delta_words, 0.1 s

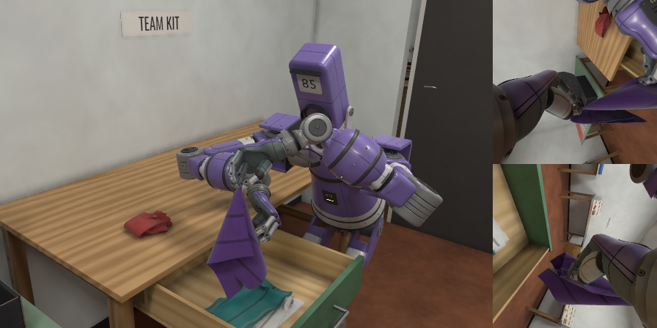R 30 564 946, -52 47 -72, 81 0 -59, 0, tips 11 39 124, 20 41 122, 6 51 127, -13 47 122. L -7 390 895, -48 58 -66, 81 0 -59, 0, tips 16 -40 124, 22 -51 126, 5 -47 125, -13 -47 122. Base. Camera 1491, 1 35 94, 100 -3 0

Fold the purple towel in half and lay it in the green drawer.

R right 0t504496499i502519503m498514500r500516501 L right 0 tipaway 0t503467483i496520490m500509495r500500500 B500500500
